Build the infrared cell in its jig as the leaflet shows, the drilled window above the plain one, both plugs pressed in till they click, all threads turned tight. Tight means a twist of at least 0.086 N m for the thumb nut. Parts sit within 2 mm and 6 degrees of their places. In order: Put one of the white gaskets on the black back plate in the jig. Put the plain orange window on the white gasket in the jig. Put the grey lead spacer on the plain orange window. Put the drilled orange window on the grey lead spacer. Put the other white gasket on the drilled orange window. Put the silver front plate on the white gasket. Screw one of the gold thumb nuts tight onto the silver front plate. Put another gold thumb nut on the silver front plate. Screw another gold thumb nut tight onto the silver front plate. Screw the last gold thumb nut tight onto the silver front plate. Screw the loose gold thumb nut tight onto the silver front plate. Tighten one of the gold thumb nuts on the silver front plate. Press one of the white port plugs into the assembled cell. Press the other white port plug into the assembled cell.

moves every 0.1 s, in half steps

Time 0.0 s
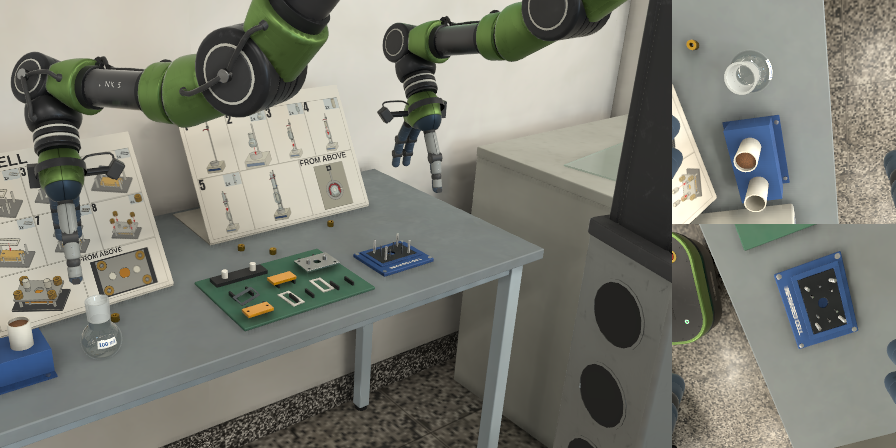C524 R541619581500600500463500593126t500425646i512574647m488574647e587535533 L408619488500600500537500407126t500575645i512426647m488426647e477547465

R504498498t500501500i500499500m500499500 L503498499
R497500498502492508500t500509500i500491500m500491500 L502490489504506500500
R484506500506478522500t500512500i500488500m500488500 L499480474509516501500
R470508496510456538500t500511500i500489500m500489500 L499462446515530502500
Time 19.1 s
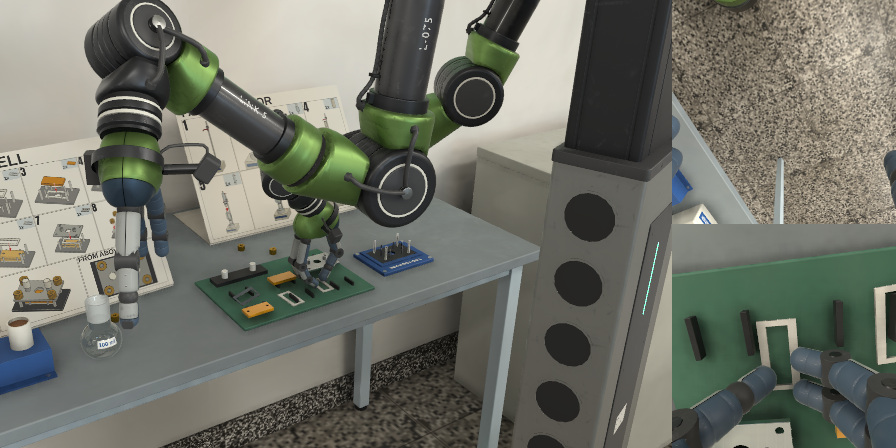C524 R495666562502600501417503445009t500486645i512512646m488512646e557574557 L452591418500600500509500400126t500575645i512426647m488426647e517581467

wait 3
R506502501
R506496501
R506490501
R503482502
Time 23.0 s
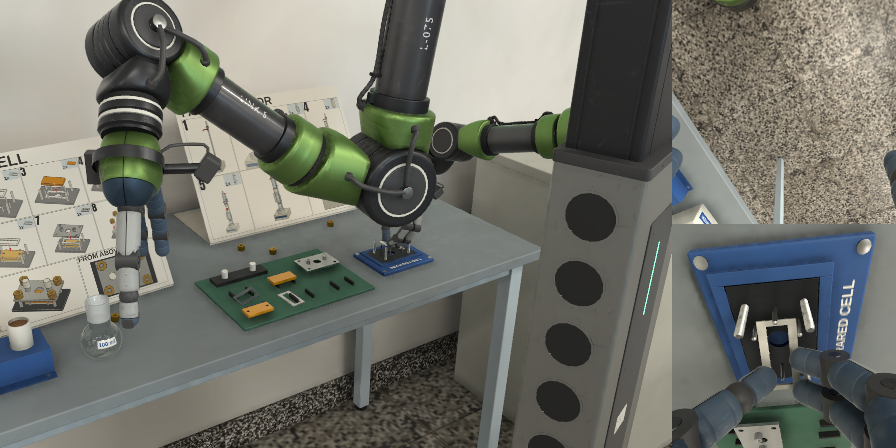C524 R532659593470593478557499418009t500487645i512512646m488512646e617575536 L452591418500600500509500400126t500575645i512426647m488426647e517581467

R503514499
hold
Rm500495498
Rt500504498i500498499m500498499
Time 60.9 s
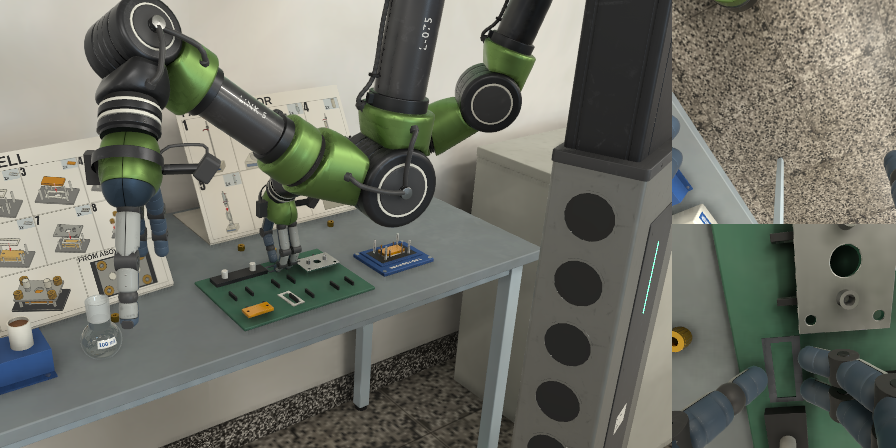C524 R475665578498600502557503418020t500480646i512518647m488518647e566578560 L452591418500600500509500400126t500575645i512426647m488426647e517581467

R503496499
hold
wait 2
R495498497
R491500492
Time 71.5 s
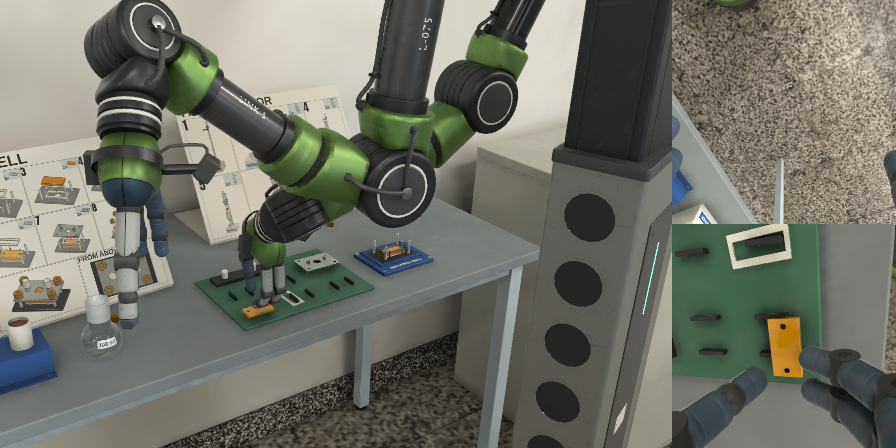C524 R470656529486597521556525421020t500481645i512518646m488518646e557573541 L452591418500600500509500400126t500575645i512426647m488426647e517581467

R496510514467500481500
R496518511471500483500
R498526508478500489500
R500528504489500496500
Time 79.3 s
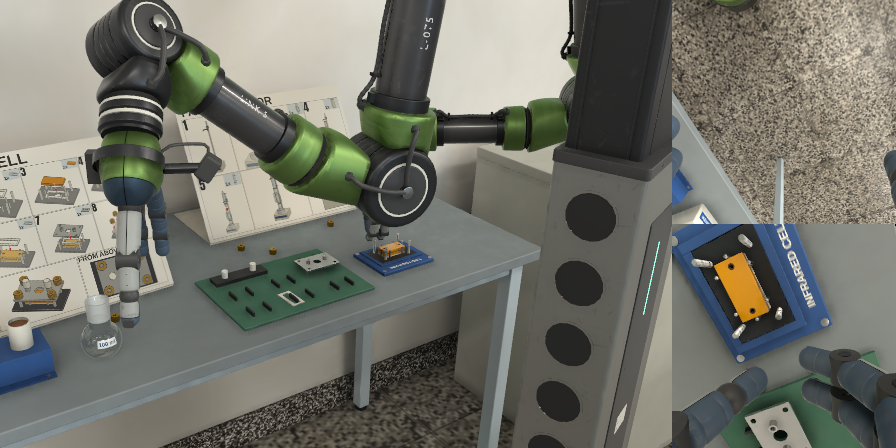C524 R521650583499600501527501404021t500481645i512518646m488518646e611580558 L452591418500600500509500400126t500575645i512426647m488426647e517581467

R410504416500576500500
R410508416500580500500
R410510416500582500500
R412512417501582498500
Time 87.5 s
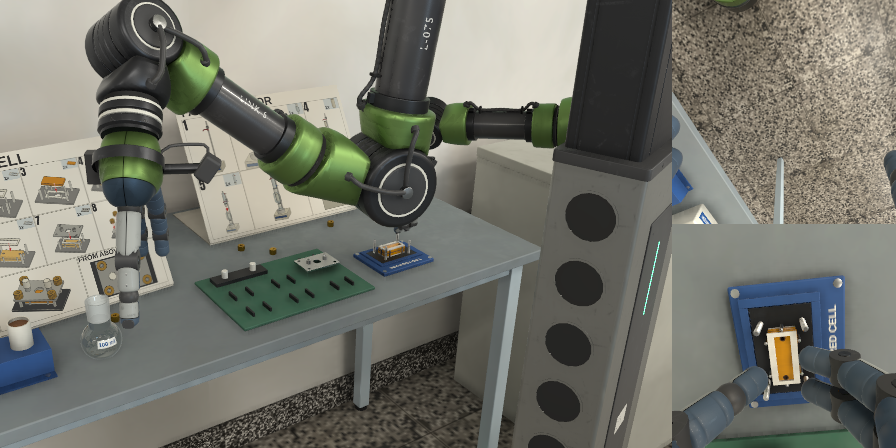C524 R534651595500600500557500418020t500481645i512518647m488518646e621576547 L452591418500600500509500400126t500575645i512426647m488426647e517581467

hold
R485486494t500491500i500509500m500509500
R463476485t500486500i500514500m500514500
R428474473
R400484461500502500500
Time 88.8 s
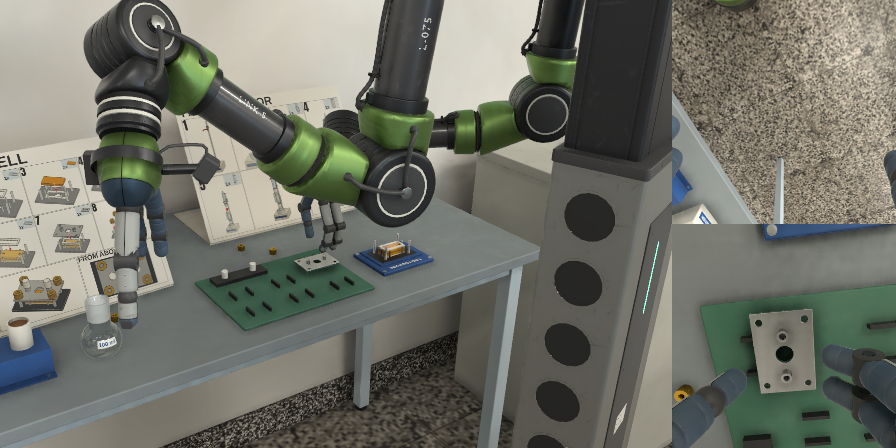C524 R494655580499600501556501417048t500467645i512532647m488532647e589581560 L452591418500600500509500400126t500575645i512426647m488426647e517581467

R500504500
hold
hold
hold
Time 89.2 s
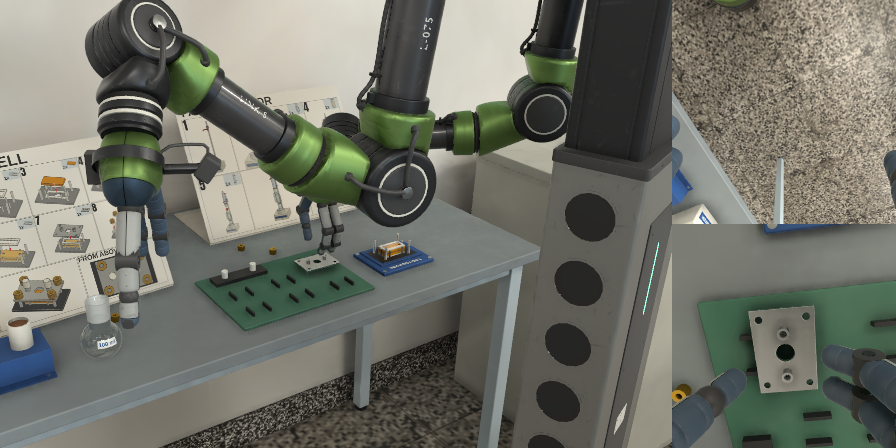C524 R494655580499600501556501417048t500467645i512532647m488532647e589581560 L452591418500600500509500400126t500575645i512426647m488426647e517581467

R503514499
R503528499
R504536498
R503534499501500498500
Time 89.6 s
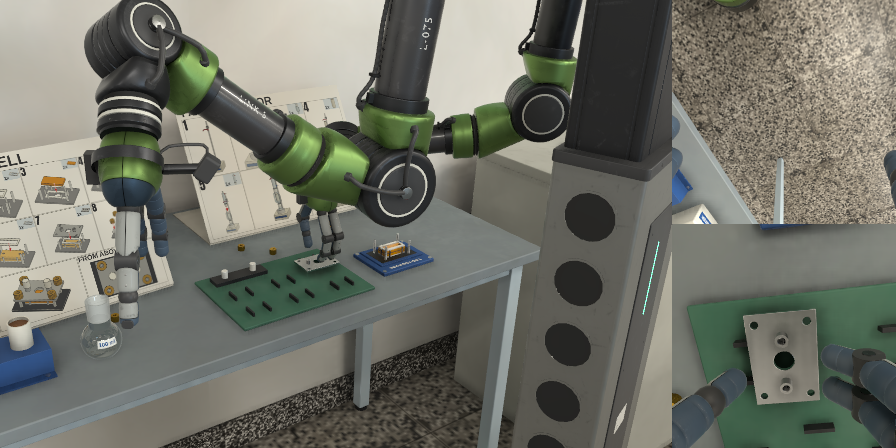C524 R494660579499600501556501417048t500467645i512532647m488532647e588581560 L452591418500600500509500400126t500575645i512426647m488426647e517581467

R503528499
R502520501
R503512499
hold
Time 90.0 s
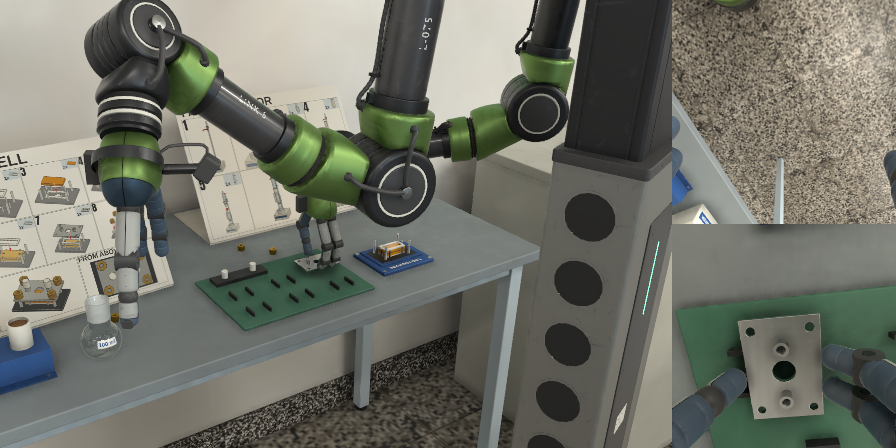C524 R494663579500600501556501417048t500467645i512532647m488532647e586581560 L452591418500600500509500400126t500575645i512426647m488426647e517581467

hold
hold
Rt500508500i500492500m500492500
Rt500502500i500498500m500498500
Rt500507498i500494499m500494499
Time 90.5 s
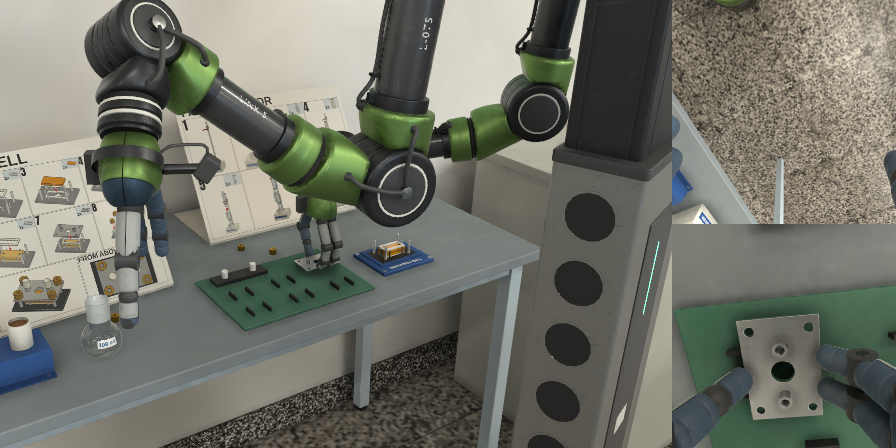C524 R494663579500600501556501417041t500471645i512529647m488529647e586581560 L452591418500600500509500400126t500575645i512426647m488426647e517581467

Rt500505500i500495500m500501500
hold
Rt500503501i500496500m500501500
Rt500501500i500498500m500498500
Rt500507498i500494499m500493499
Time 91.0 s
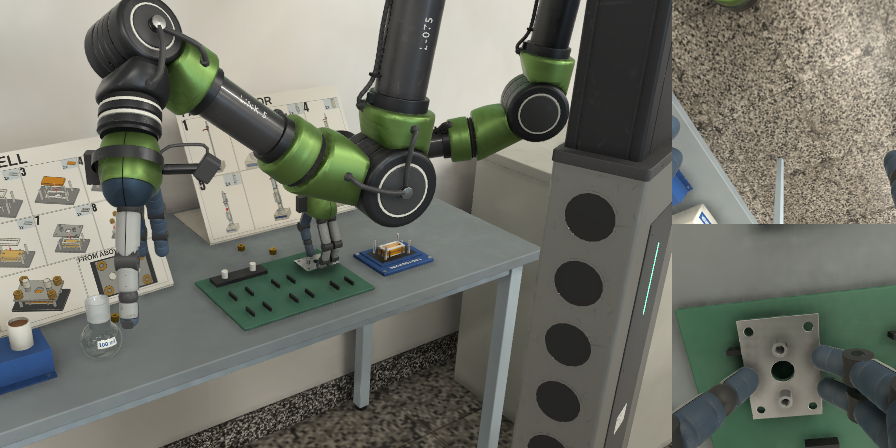C524 R494663579500600501556501417035t500475646i512526647m488529646e586581560 L452591418500600500509500400126t500575645i512426647m488426647e517581467

Rt500513495i500490497m500489497
Rt500514495i500488496m500489497
hold
hold
R503494499
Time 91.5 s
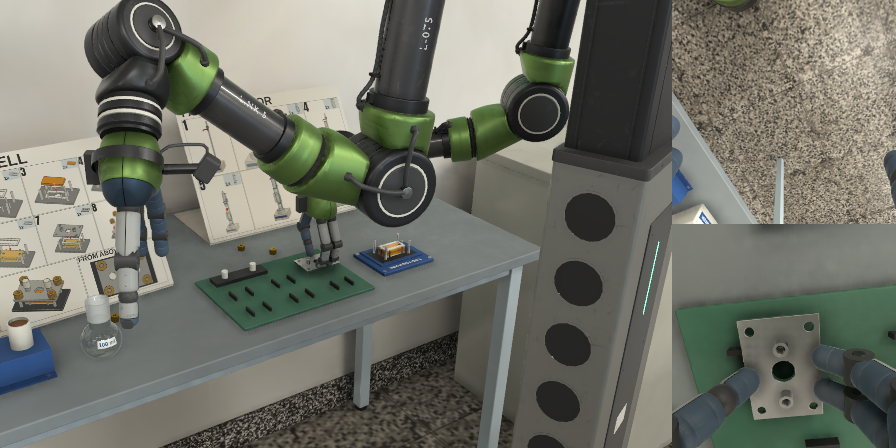C524 R494663579500600501556501417034t500475645i512526647m488526646e586581560 L452591418500600500509500400126t500575645i512426647m488426647e517581467

R503480499i500488497
R506462501
R511448504
R532438512
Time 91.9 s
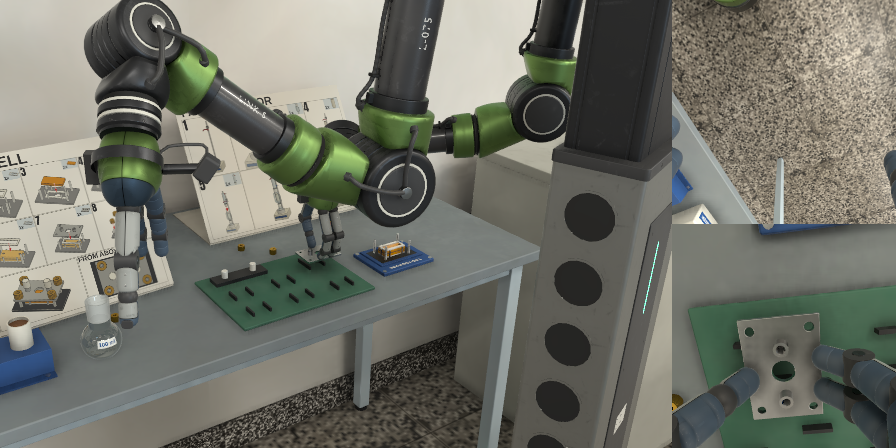C524 R495657580500600501556501417034t500475645i512526647m488526646e588581560 L452591418500600500509500400126t500575645i512426647m488426647e517581467

R559430521
R591440531498500499500
R612460539
R622486542
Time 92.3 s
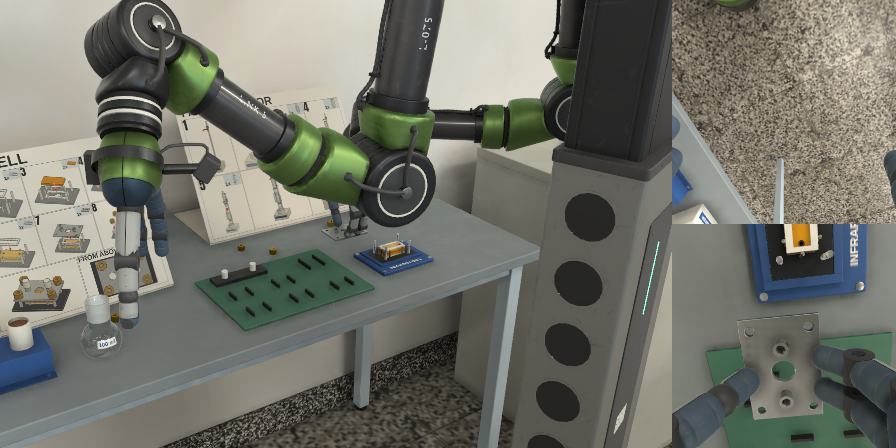C524 R507648584500600500556500417034t500475645i512526647m488526646e602581558 L452591418500600500509500400126t500575645i512426647m488426647e517581467

R623504543
R609520537500500500500
R581536528
R549536515
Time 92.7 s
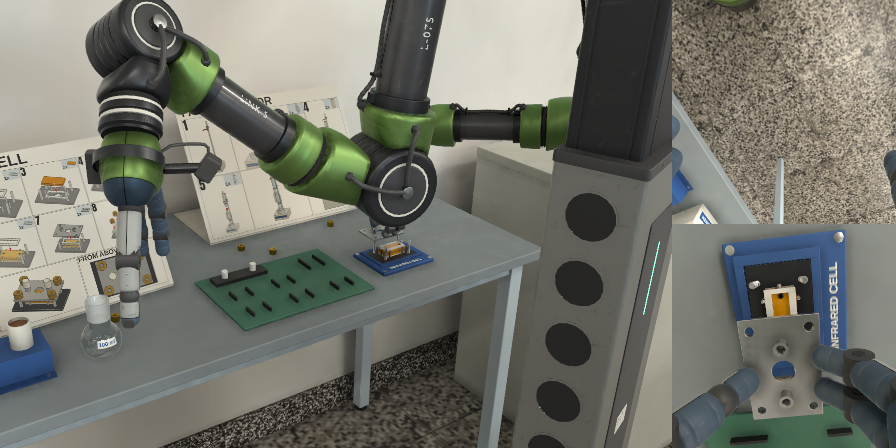C524 R527652591500600500556500417034t500475645i512526647m488526646e617578552 L452591418500600500509500400126t500575645i512426647m488426647e517581467

R524524507500498500500
hold
hold
hold
R509500505
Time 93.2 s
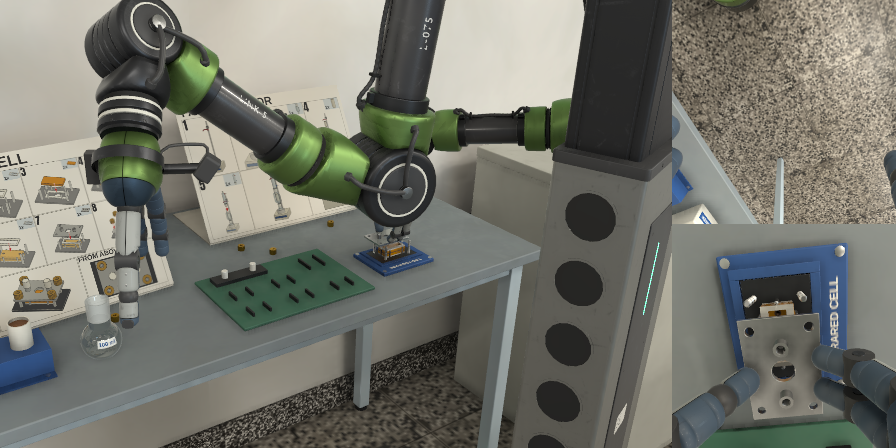C524 R529654592500600500557500418034t500475645i512526647m488526646e618577551 L452591418500600500509500400126t500575645i512426647m488426647e517581467

R516504512498500499500
R519508516
R518512513
R513516510
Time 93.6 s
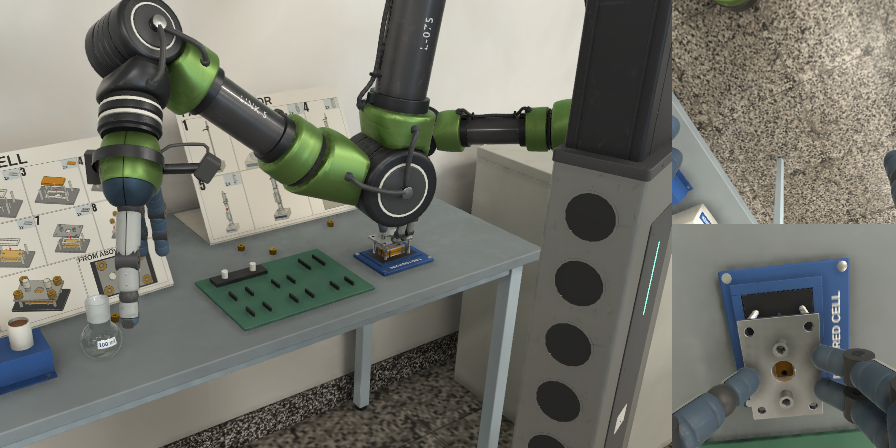C524 R531655593501600499557499418034t500475645i512526647m488526646e619577549 L452591418500600500509500400126t500575645i512426647m488426647e517581467

R509520505
R503520502
R502516501
hold
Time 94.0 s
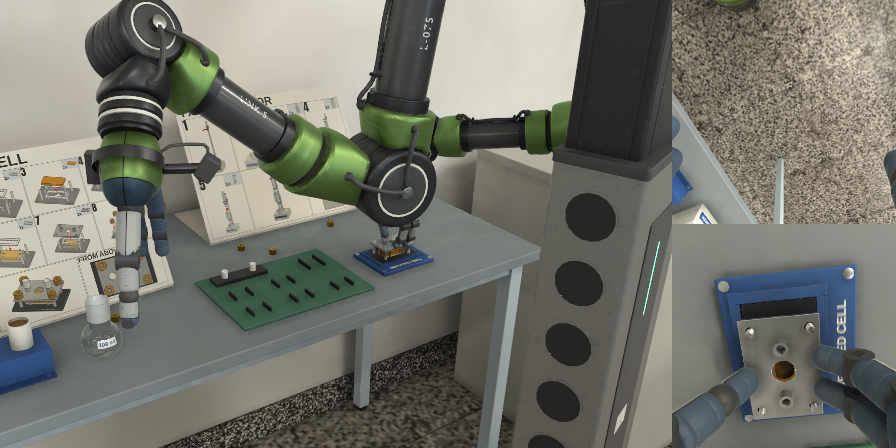C524 R532659594501600499557499418034t500475645i512526647m488526646e618577549 L452591418500600500509500400126t500575645i512426647m488426647e517581467

R503504499
Rt500509497i500492498m500493498
Rt500499499i500500499m500500499
Rt500492501i500505500m500505501
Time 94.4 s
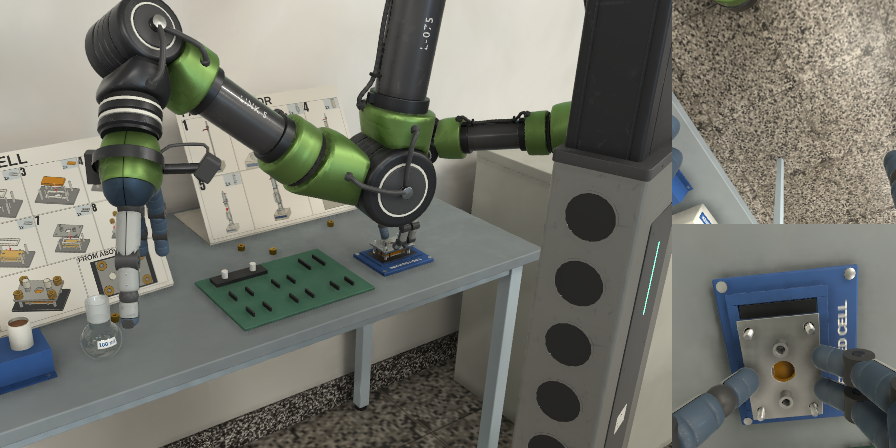C524 R532659594501600499557499418034t500475645i512526647m488526646e618577549 L452591418500600500509500400126t500575645i512426647m488426647e517581467

Rt500491501i500506500m500506501
hold
Rt500497500
hold
R502496501
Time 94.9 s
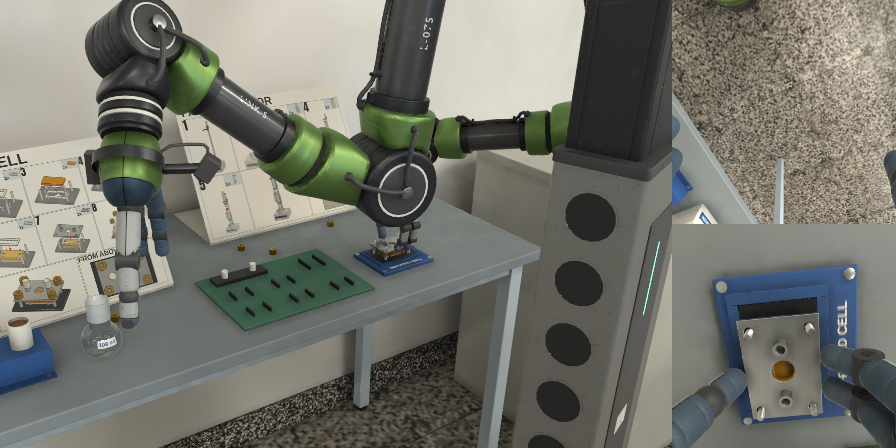C524 R532659594501600499557499418048t500467646i512532647m488532647e618577549 L452591418500600500509500400126t500575645i512426647m488426647e517581467

R502484501
R503470502
R507458504
R512456507502500501500
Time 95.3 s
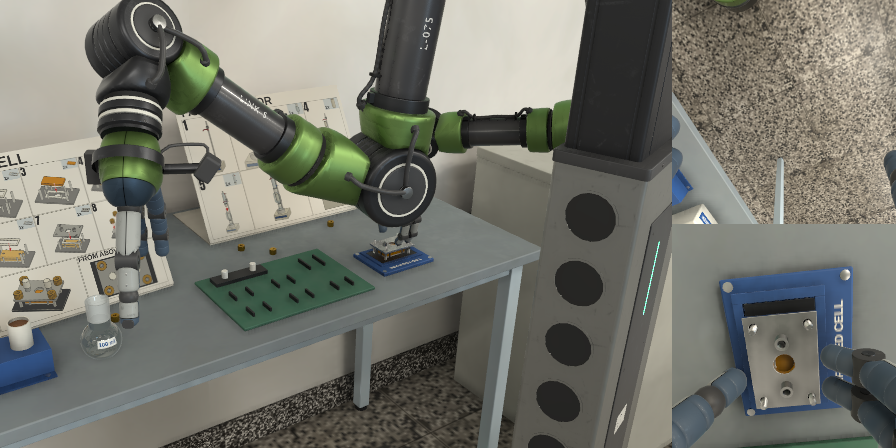C524 R532655595500600499557499418048t500467645i512532647m488532647e619577548 L452591418500600500509500400126t500575645i512426647m488426647e517581467

R511468504
hold
hold
hold
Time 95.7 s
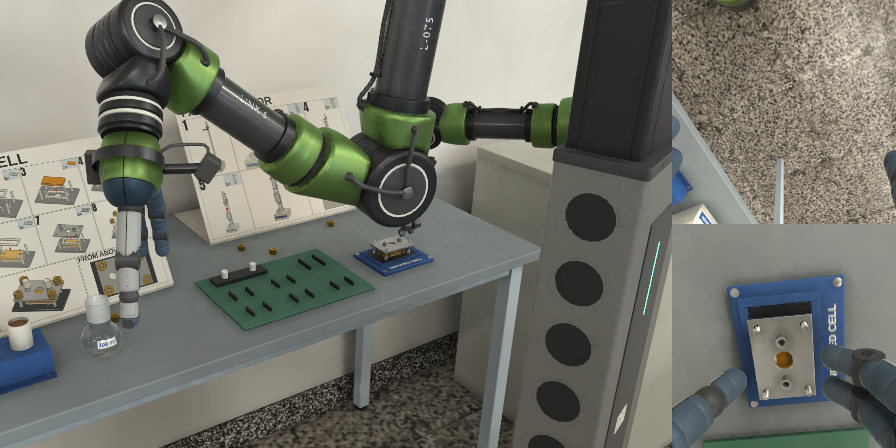C524 R534651595500600500557500418048t500467645i512532647m488532647e621576547 L452591418500600500509500400126t500575645i512426647m488426647e517581467

hold
R487498518500520500500t500508500i500492500m500491500 Lt500492500i500509500m500509500
R471498536500540500500t500512500i500488500m500487500 Lt500488500i500512500m500512500
R449496563500556500500t500512500i500488500m500487500 Lt500489500i500511500m500511500
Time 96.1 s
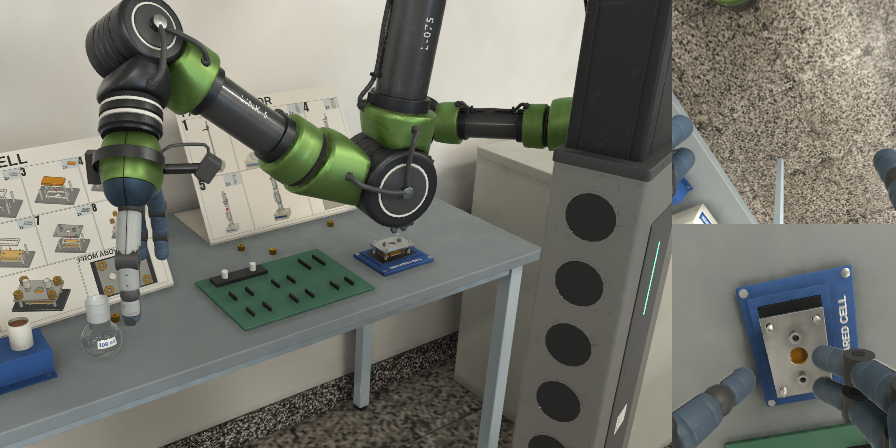C524 R531651599500600500545500411032t500475646i512524647m488524647e617577548 L452591418500600500509500400113t500566646i512436647m488436647e517581467

R435496582500562500500t500503499i500498499m500497499 Lt500489500i500511500m500511500
R423494594500562500500t500507498i500494499m500494498 Lt500489500i500511500m500511500
R417492600500562500500t500502500i500499500m500498500 Lt500489500i500511500m500511500
R417492600503562499500t500507499i500494499m500493499 Lt500489500i500511500m500511500
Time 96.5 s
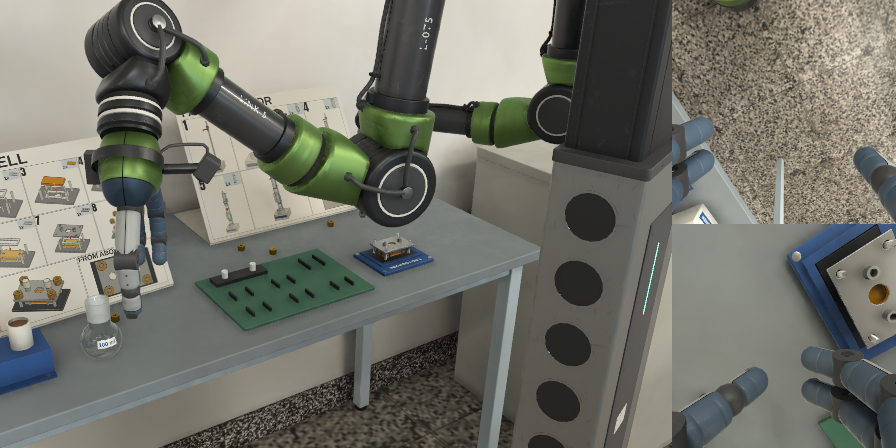C524 R519651612500600499514499401021t500481644i512519646m488518646e598581557 L452591418500600500509500400091t500555646i512447647m488447647e517581467

R417494600503562499500t500510497i500492498m500491498 Lt500489500i500511500m500511500
R422508596503560499500t500501500i500499500m500499500 Lt500489500i500511500m500511500
R429524588500560500500t500496502i500502501m500504501 Lt500489500i500511500m500511500
R447540566500562500500 Lt500489500i500512500m500512500
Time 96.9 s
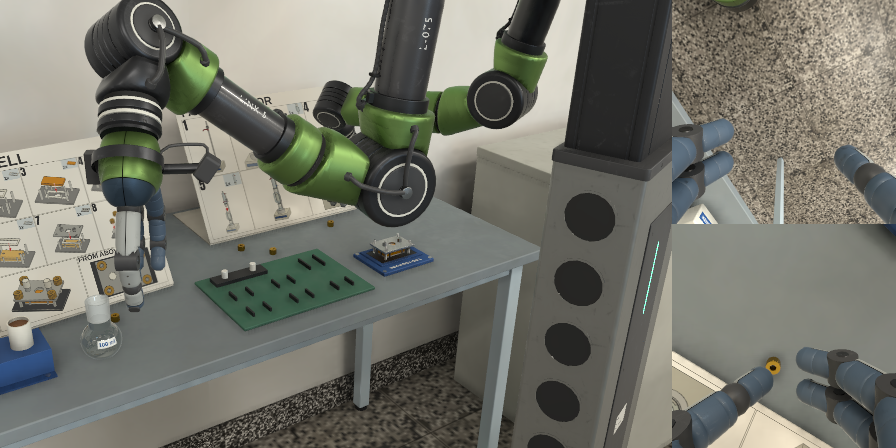C524 R504653631500600500473499404016t500483645i512517646m488516646e575579570 L452591418500600500509500400062t500540646i512461647m488461647e517581467

R467544543500558500500 Lt500488500i500512500m500512500
R486532520503540499500 Lt500488500i500512500m500512500
R498514508502520501500 Lt500487500i500513500m500513500
Li500509500m500509500
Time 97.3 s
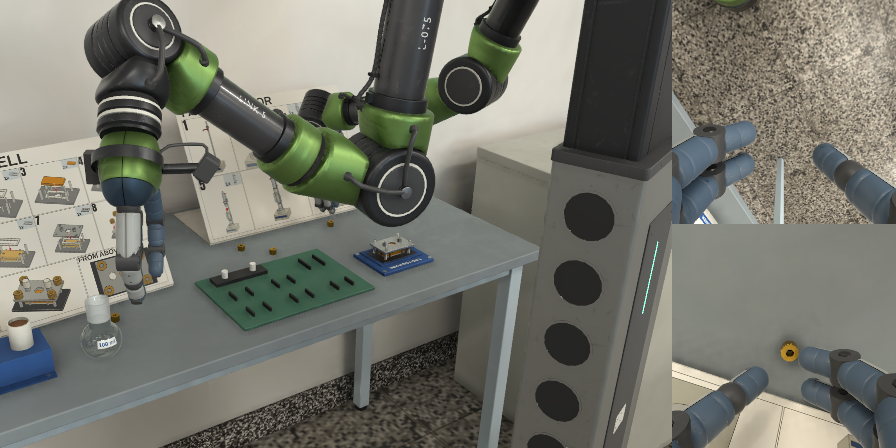C524 R501658635500600500452500412020t500481646i512518646m488518646e563575577 L452591418500600500509500400033t500525646i512476647m488476647e517581467

R503500499500502500500 Lt500492498i500506499m500506499
Lt500496500i500504500m500504500
Lt500494498i500505498m500505498
Lt500488496i500510497m500510497
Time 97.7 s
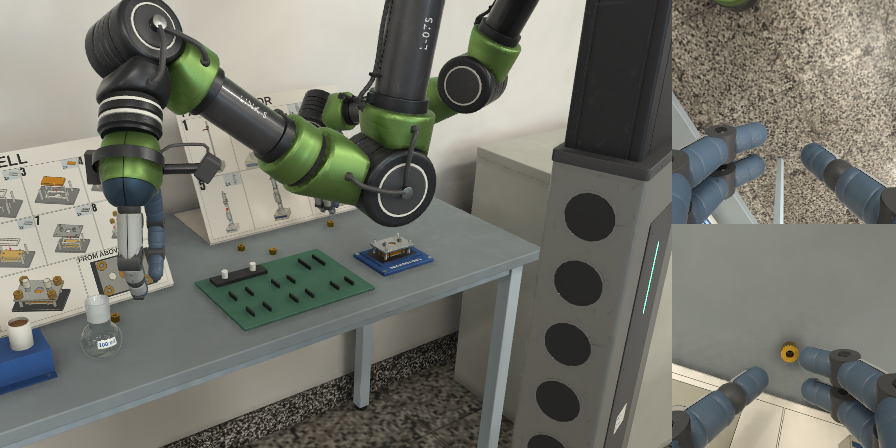C524 R501658635500600500451500413020t500481646i512518646m488518646e563575577 L452591418500600500509500400020t500518645i512482646m488482646e517581467

R502498501 Lt500497499i500502499m500502499
R503500499t500502500i500498500m500498500 Lt500503501i500499501m500499501
R503512499t500504499 Lt500506503
R502528497t500502500
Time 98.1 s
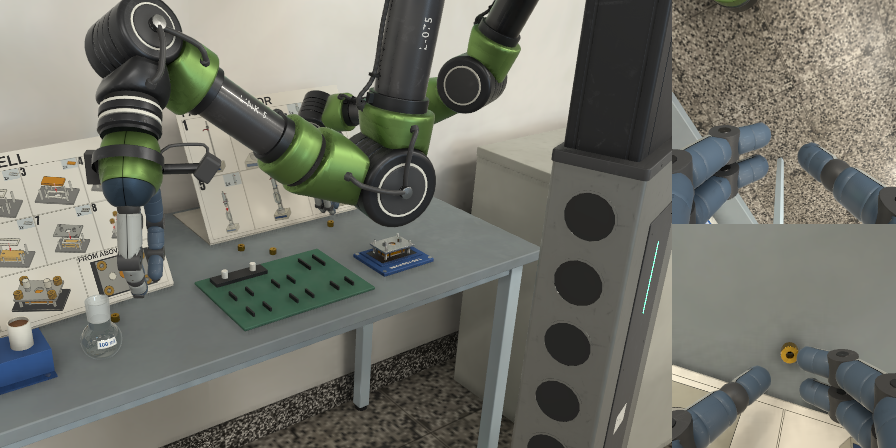C524 R501659635500600500452500413016t500483645i512517646m488517646e562575577 L452591418500600500509500400019t500518645i512483646m488483646e517581467

R502536497t500503499m500498500
R502534497t500499500m500499500
R501528498
R501522498t500503500i500497500m500496500
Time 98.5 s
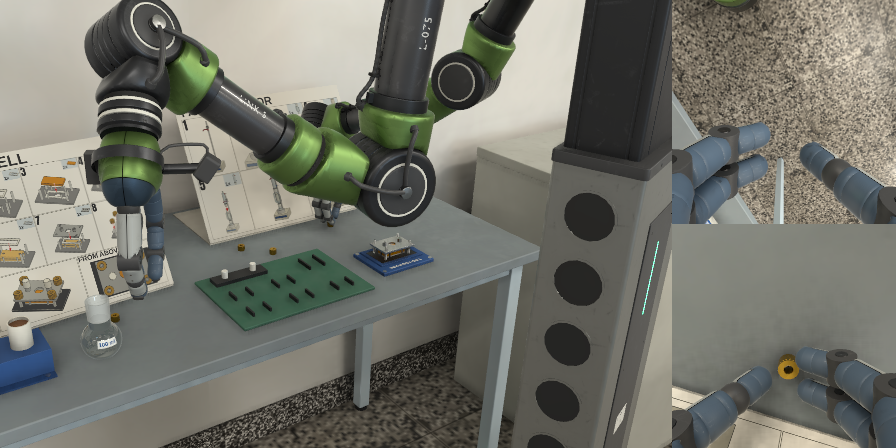C524 R501665634500600500452500413015t500483645i512516646m488515646e560573579 L452591418500600500509500400019t500519646i512483646m488483646e517581467

R503514499i500496500m500495500
Rt500504500
Rt500504500i500496500m500495500
Rt500504500i500496500m500495500
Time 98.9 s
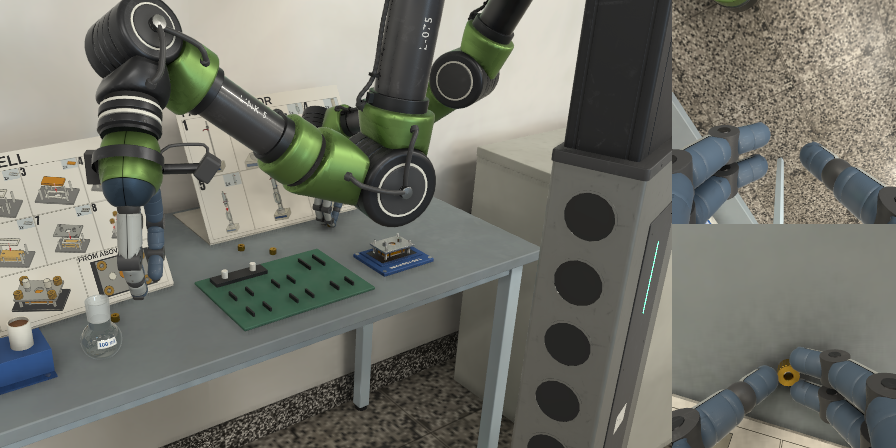C524 R501667634500600500452500413006t500488645i512512646m488510647e559573579 L452591418500600500509500400020t500519646i512483646m488483646e517581467

Rt500499500i500496500m500495500
Rt500499500i500501500m500494500
Rt500503499i500499499m500498499
Rt500508497i500497498m500497498
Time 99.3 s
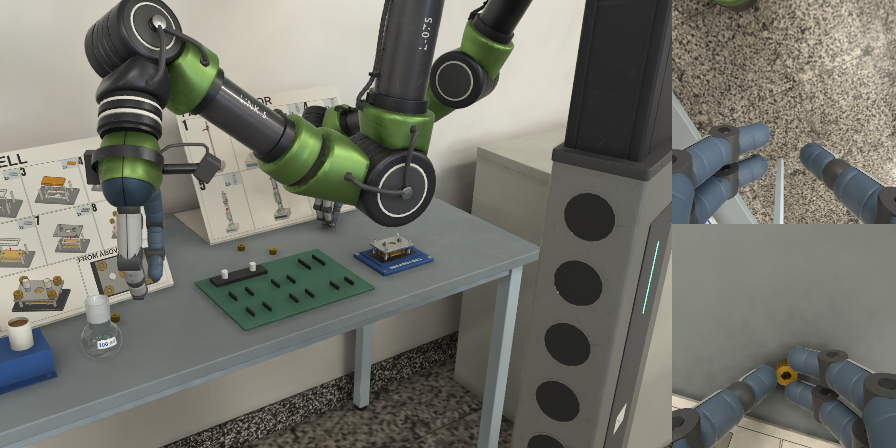C524 R501667634500600500452500413005t500487645i512511646m488508647e559573579 L452591418500600500509500400020t500519646i512483646m488483646e517581467

Ri500495498m500497497
Rt500505498i500496499
Rt500505499m500495498
Rt500505498
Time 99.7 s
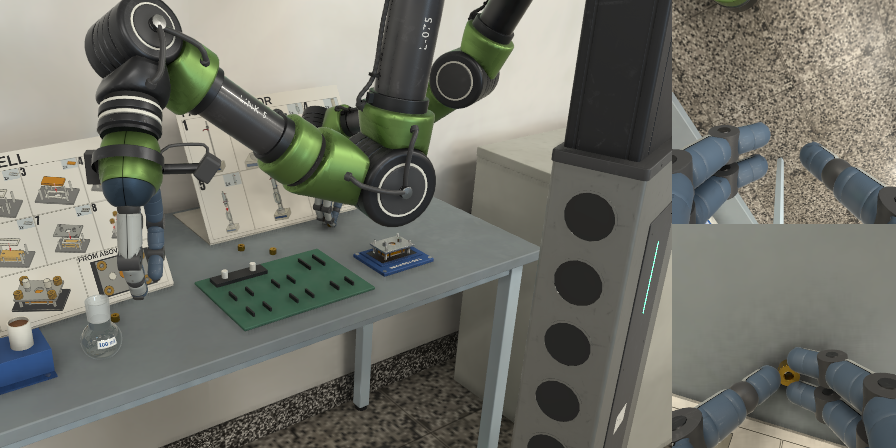C524 R501667634500600500452500413003t500489645i512511646m488508646e559573579 L452591418500600500509500400020t500519646i512483646m488483646e517581467

Ri500495498
hold
Rm500494498
Rt500506498m500495498
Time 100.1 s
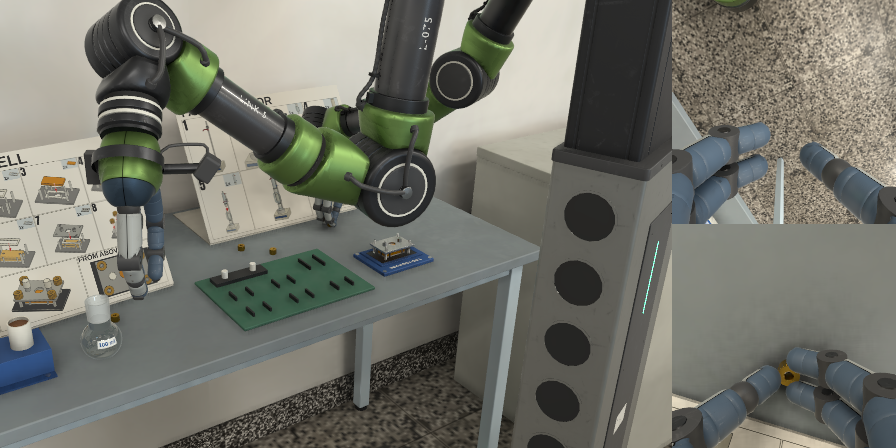C524 R501667634500600500452500412003t500489645i512511646m488508646e559573579 L452591418500600500509500400020t500519646i512483646m488483646e517581467

R503492499
R503484499
R503478499
R503474499499496502500t500507497
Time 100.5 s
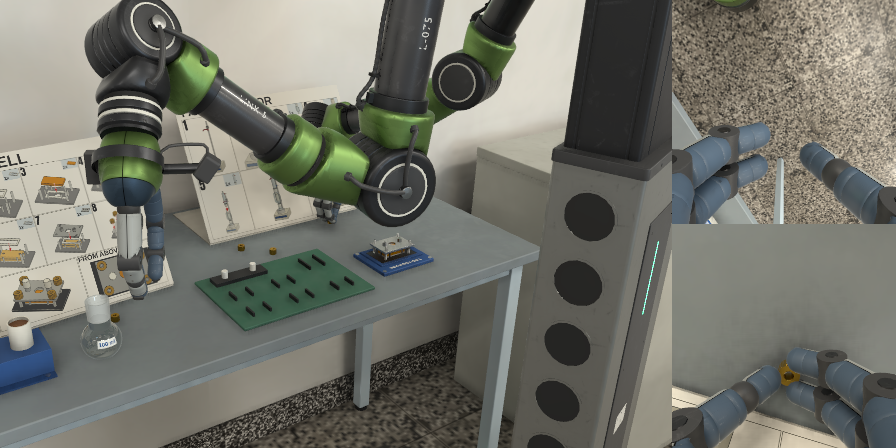C524 R501664634500600500452500412003t500489645i512511646m488508646e560574578 L452591418500600500509500400020t500519646i512483646m488483646e517581467

R507464497499480502500
R511450493500460500500i500495498m500495498
R529434475500446500500t500507497
R548424459500442500500t500508497i500494498m500494497
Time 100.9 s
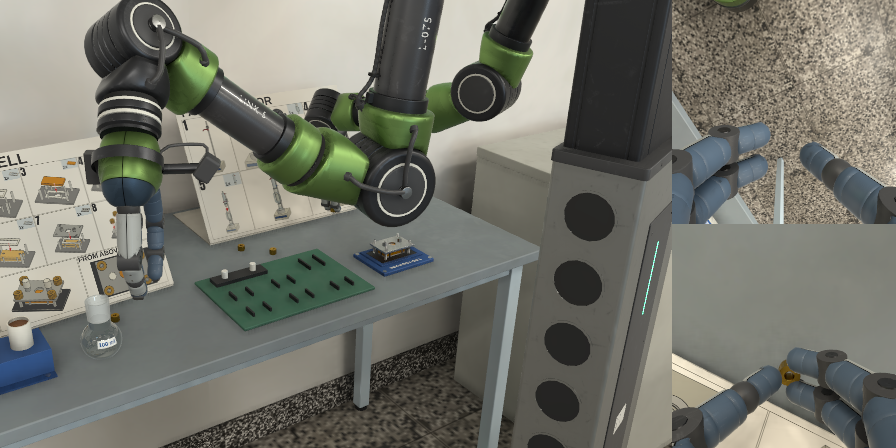C524 R502657633500600500469500405002t500490645i512511646m488508646e568577574 L452591418500600500509500400020t500519646i512483646m488483646e517581467

R571436440500440500500
R586456426500440500500t500507497
R596476417500440500500
R597486416500440500500
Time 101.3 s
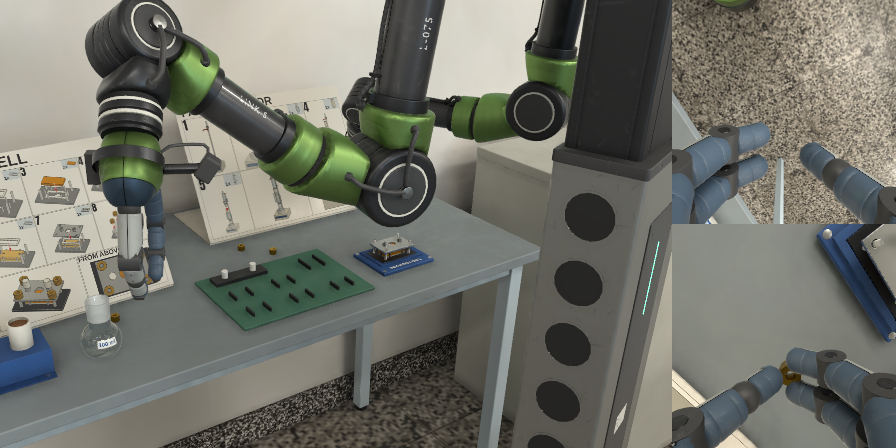C524 R515648621500600500503500400001t500490645i512510646m488508646e590581561 L452591418500600500509500400020t500519646i512483646m488483646e517581467

R595490415500438500500
R593492418499438502500
R580494429499440502500
R562494446499444502500
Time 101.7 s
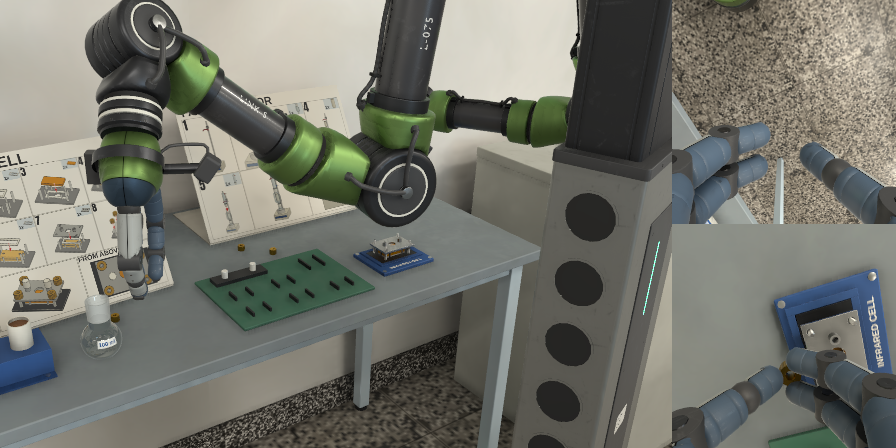C524 R532647606500600500543500410001t500491644i512510646m488508646e612579548 L452591418500600500509500400020t500519646i512483646m488483646e517581467

R537496469500460500500t500505498i500496498m500495498
Rt500504499i500497499m500496499
hold
hold
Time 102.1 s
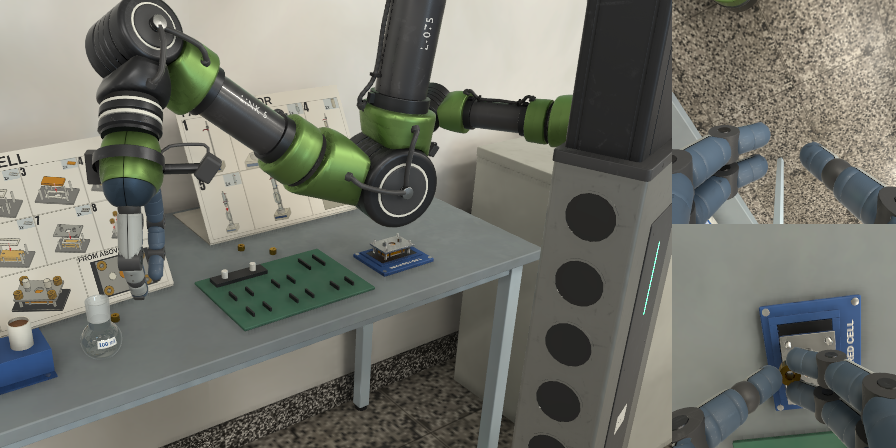C524 R535646603500600500555500416002t500490645i512510646m488508647e617577544 L452591418500600500509500400020t500519646i512483646m488483646e517581467

Rt500505498i500496499
hold
hold
hold
R503500499
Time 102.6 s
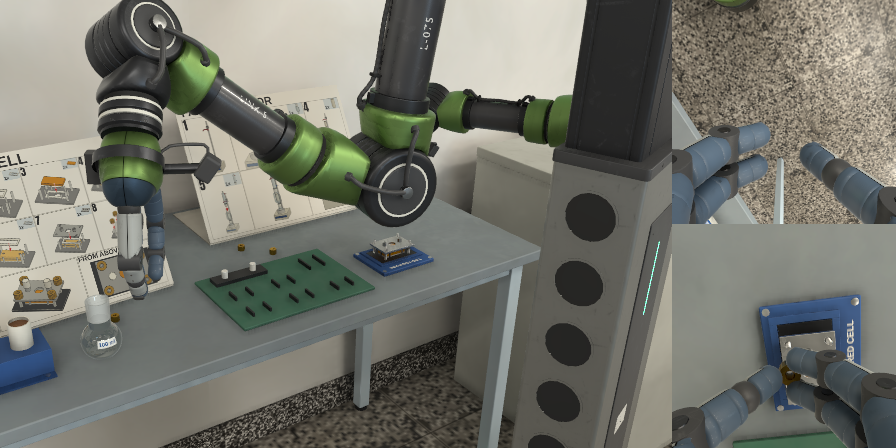C524 R535646603500600500555500416002t500490645i512510646m488508647e617577544 L452591418500600500509500400020t500519646i512483646m488483646e517581467

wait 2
R501500498
R498500496 B500500498
R494500494500498500500 B500499495
R488500493500496500500 B501499492
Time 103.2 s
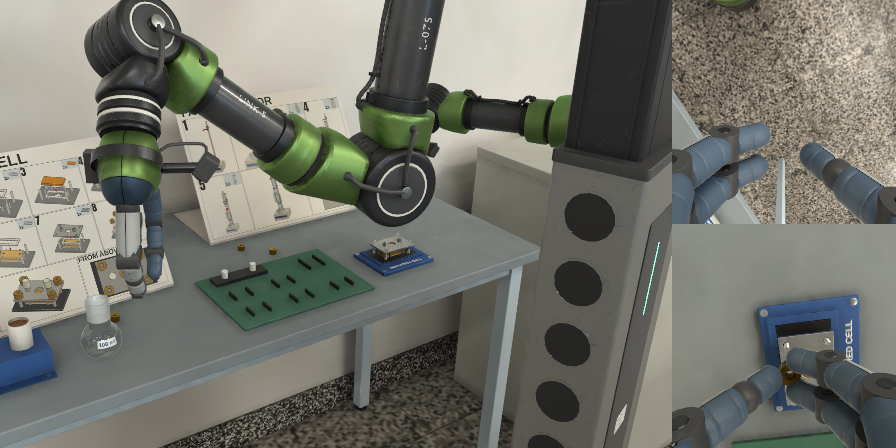C524 R535646603500600500554500416002t500490645i512510646m488508647e618577544 L451591419500600500508500400020t500519646i512483646m488483646e517581467

R485500491499494502500 B501499490
R481500489499494502500 B501498487
R477498484499492502500 B501498485
R474498482500492500500 B501498483
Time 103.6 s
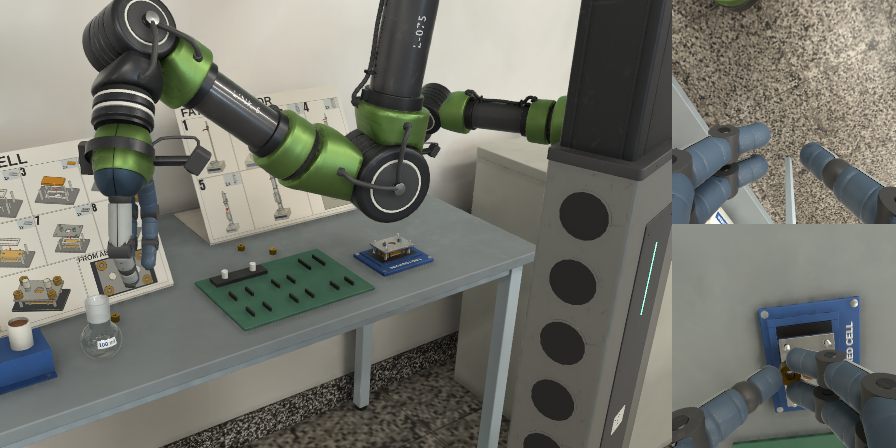C524 R536647603500600500554500416002t500490645i512510646m488508647e619577545 L448591424500600500504500400020t500519646i512483646m488483646e515581470

R469498482500490500500 B501497482
R466500480500490500500 B501497480
R464500479499490502500 B501497479
R463500476499490502500 B501497477
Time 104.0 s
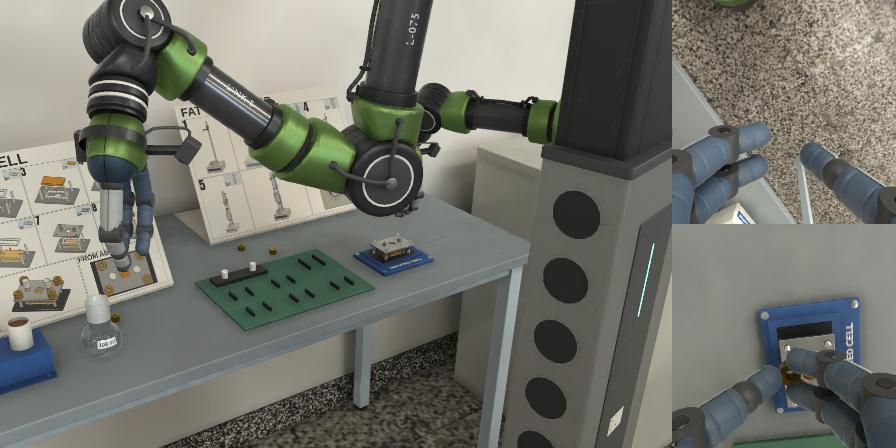C524 R536647604500600500554500416002t500490645i512510646m488508647e620578547 L445591433500600500499500400020t500519646i512483646m488483646e514581475

R460498474500488500500 B502497477
R460498474500488500500 B502497476
R458500473500488500500 B502496476
R460500474499488502500 B501496476
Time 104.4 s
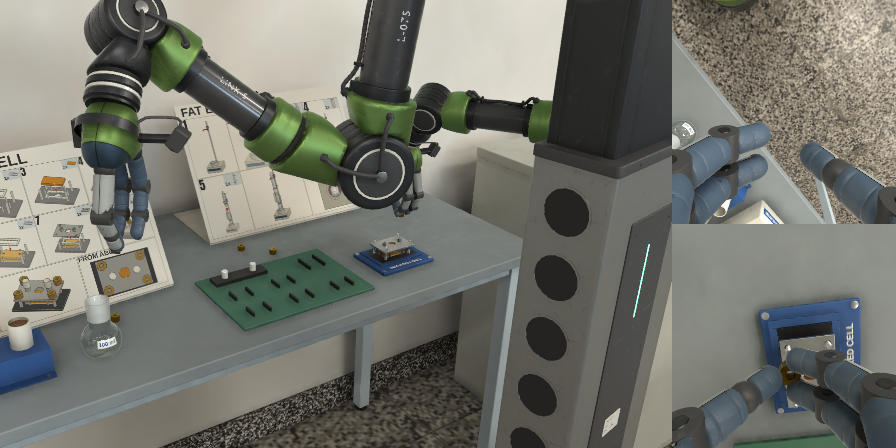C524 R536647604500600500554500416002t500490645i512510646m488508647e622579550 L440591446500600500491500400020t500519646i512483646m488483646e512581481

R462500475499488502500 B501497477
R463498476499488502500 B501497478
R463498476500490500500 B501497478
R465498477500490500500 B501497479
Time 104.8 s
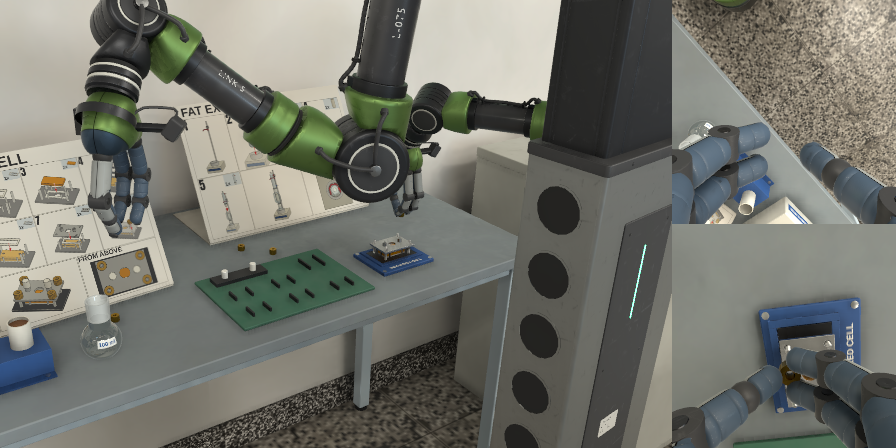C524 R536646604500600500554500416002t500490645i512510646m488508647e623580551 L437591456500600500484500401020t500519646i512483646m488483646e512581487

R468500479500490500500 B502498481
R470500480499492502500 B502498484
R473498484499492502500 B501498486
R476498486 B500498487
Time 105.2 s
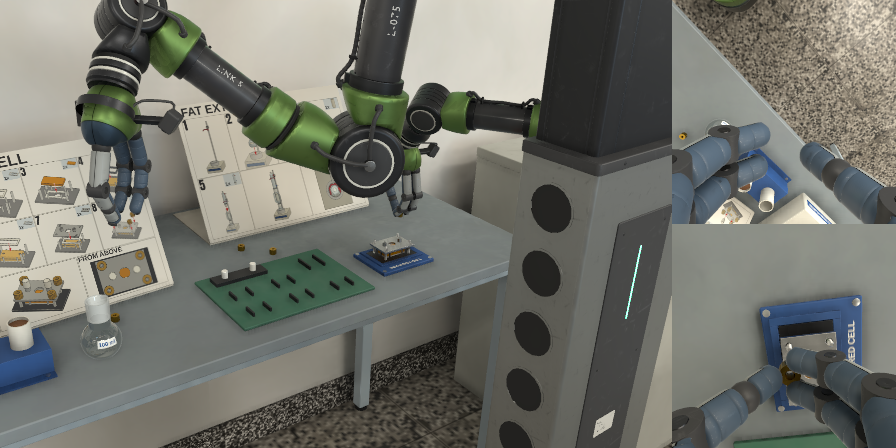C524 R535647604500600500554500416002t500490645i512510646m488508647e623580552 L435591463500600500480500402020t500519646i512483646m488483646e511581491

R484498488500494500500 B500498489
R488500488 B501499492
R492500493500496500500 B501499495
hold
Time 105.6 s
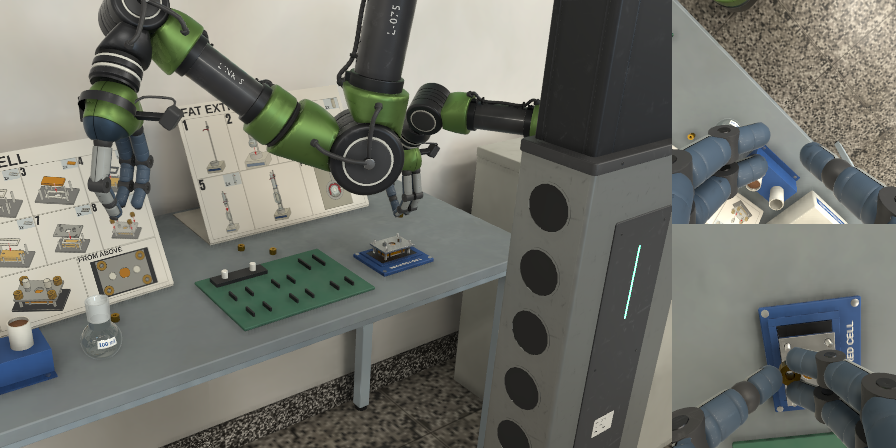C524 R535647603500600500555500416002t500490645i512510646m488508647e623581552 L434591467500600500477500403020t500519646i512483646m488483646e511581493

R498498499
hold
hold
hold
